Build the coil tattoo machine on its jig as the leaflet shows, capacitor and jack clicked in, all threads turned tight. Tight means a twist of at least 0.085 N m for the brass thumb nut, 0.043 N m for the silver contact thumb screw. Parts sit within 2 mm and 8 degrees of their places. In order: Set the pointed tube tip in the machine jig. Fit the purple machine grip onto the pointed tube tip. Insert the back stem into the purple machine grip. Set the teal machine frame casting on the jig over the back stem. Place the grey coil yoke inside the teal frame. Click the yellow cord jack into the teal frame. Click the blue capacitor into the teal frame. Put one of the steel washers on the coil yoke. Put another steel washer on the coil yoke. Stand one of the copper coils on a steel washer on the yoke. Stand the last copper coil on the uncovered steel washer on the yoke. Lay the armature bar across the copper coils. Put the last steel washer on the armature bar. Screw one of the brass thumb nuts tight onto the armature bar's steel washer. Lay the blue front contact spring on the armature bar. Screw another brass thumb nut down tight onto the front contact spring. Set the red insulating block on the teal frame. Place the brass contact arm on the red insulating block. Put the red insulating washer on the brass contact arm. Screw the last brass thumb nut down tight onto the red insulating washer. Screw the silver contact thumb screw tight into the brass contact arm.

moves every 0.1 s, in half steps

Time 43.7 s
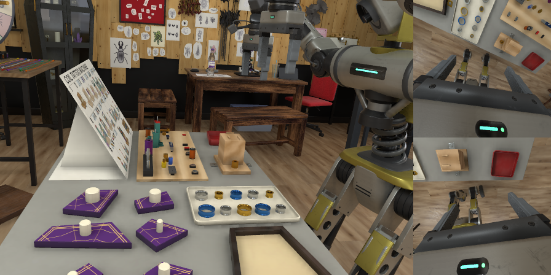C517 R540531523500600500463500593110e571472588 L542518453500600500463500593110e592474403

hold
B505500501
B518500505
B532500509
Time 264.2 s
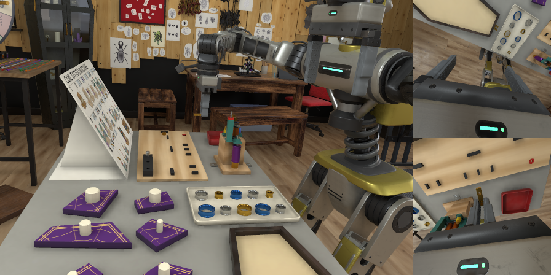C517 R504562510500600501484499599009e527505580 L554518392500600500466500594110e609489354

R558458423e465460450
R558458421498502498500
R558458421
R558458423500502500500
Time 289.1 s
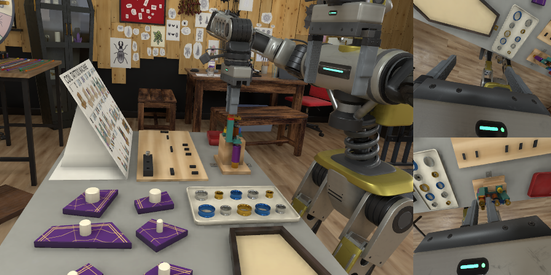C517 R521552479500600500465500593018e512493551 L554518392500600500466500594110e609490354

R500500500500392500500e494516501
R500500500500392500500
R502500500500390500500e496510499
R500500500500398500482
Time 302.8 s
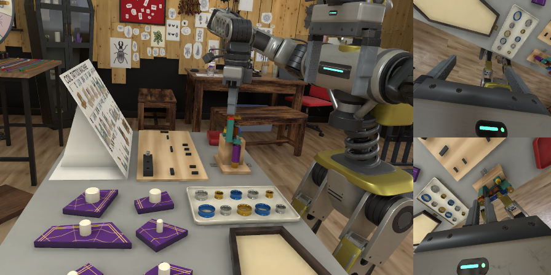C517 R521552479500600500534500594013e512491551 L554518392500600500466500594110e609489354

R498500500500612500500e508482499
R498500500500612500500
R500500500500612500500
R500500500500612500500e508478499
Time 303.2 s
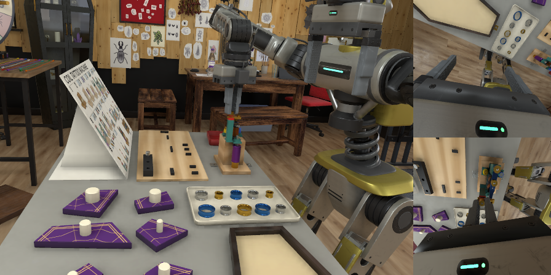C517 R521552479500600500588500548013e514488551 L554518392500600500466500594110e609490354

R500500500500612500500
R500500500500612500500
R500500500500612500500e512476496
R500500500500614500500
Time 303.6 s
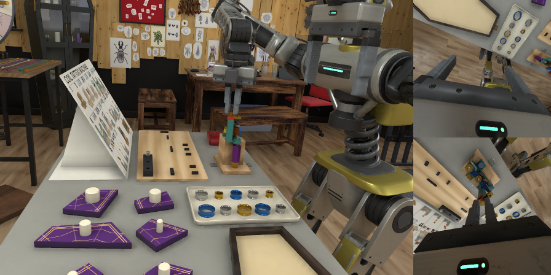C517 R521552479500600500591500457013e516483550 L554518392500600500466500594110e609489354

R500500500500614500500
R500500500500612500500e513476494
R500500500500612500500
R500500500500612500500
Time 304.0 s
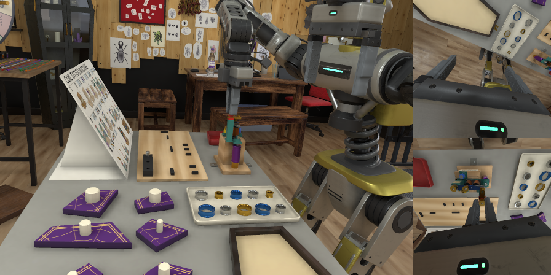C517 R521552479500600500539500408013e519478549 L554518392500600500466500594110e609490354

R500500500500612500500e515472492
R500500500500612500500
R500500500500612500500
R500500500500612498500e520468487
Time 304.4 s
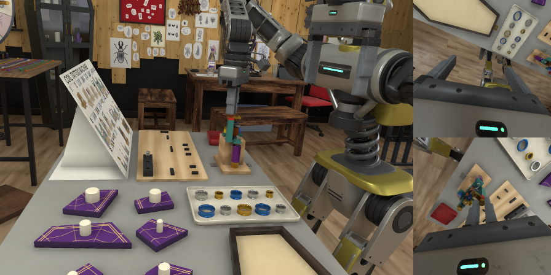C517 R521552479500600500458500409013e522472547 L554518392500600500466500594110e609489354

R500500500500604500500
R500500500500566500500
R500500500500524500500
hold
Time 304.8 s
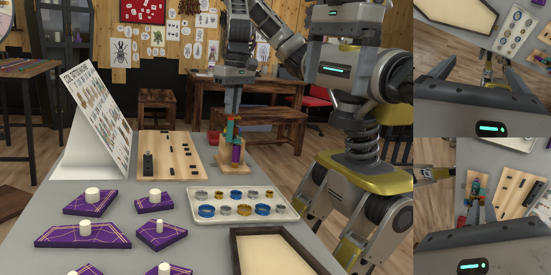C517 R521552479500600500419500441013e525467545 L554518392500600500466500594110e609489354

hold
R500500500500484500510
R500500500500462500506
R500500500500432500500
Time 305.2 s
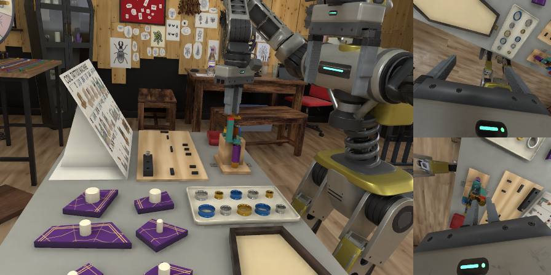C517 R521552479500600500428500431019e524469546 L554518392500600500466500594110e609489354

R500500500500406500500
R498500500500394500500
R498500500500390500500e485526510
R500500500500390500500
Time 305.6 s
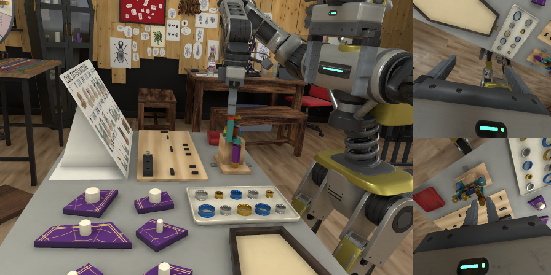C517 R521552479500600500504500400019e520475548 L554518392500600500466500594110e609489354

R502500500500392500500
R500500500500392500500
R500500500500390500500e489522506
R500500500498390500500
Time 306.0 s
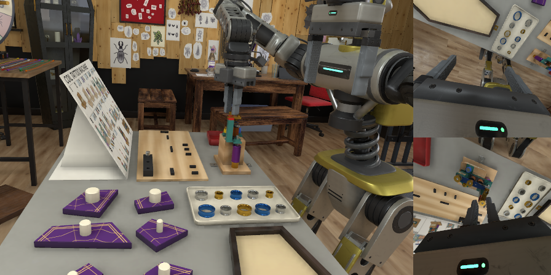C517 R521552479500600500575500434019e517480549 L554518392500600500466500594110e609490354

R500500500498390500500
R500500500500390500500e490518503
R500500500500390500500
R500500500500390500500
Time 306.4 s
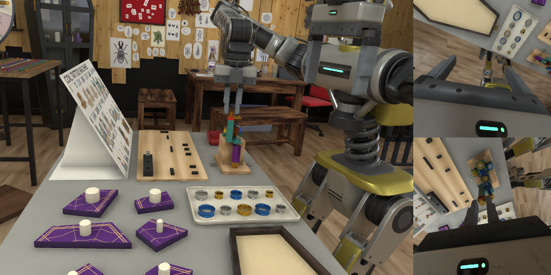C517 R521552479500600500600500500019e515485550 L554518392500600500466500594110e609489354

R500502500500392500500e492518501
R500502500500392500500
R500500500500390500500
R500500500500390500500e494514501
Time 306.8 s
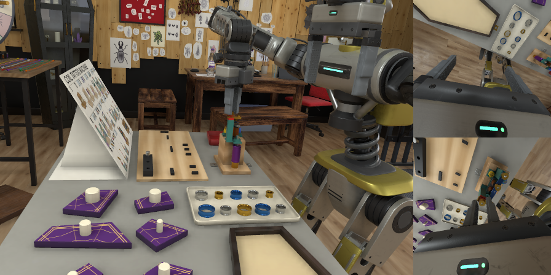C517 R521552479500600500569500573019e513489551 L554518392500600500466500594110e609490354

R500500500500390500500
R500500500500390500500
R500500500500390500500
R500500500500392500500e496512499
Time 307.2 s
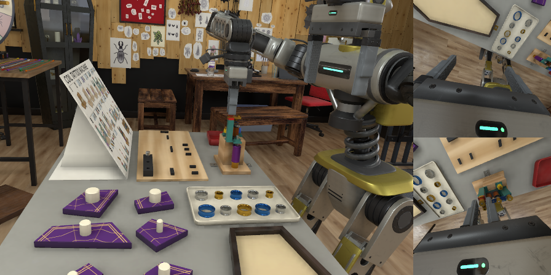C517 R521552479500600500484500599019e512493551 L554518392500600500466500594110e609489354

R500500500500392500500
R500500500500390500500
R500500500500390500500e494518501
R500500500500390500500
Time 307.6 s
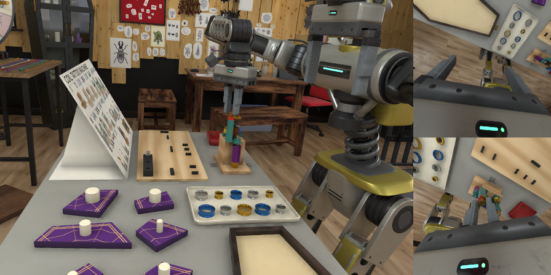C517 R521552479500600500417500556019e511497551 L554518392500600500466500594110e609489354

R500500500500398500500e496512501
R500500500500436500500
R500500500500476500500
hold
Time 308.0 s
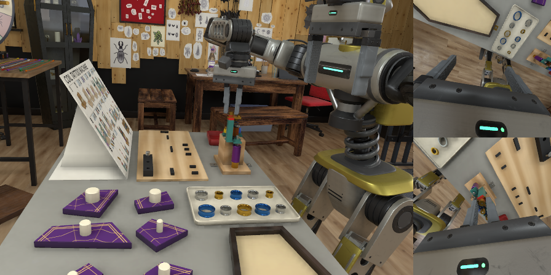C517 R521552479500600500402500520019e510498551 L554518392500600500466500594110e609489354

R500500500500500500492
hold
R500500500500502500495
hold
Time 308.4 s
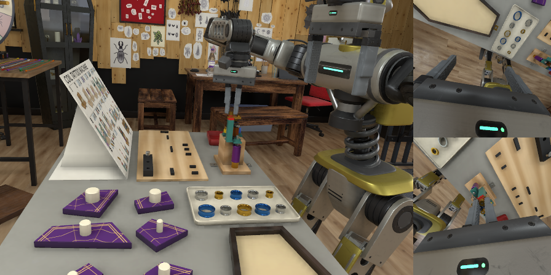C517 R521552479500600500402500521013e510498551 L554518392500600500466500594110e609489354

R500500500500508500495
R500500500500546500500
R500500500500586500500e504486501
R500500500500606500500
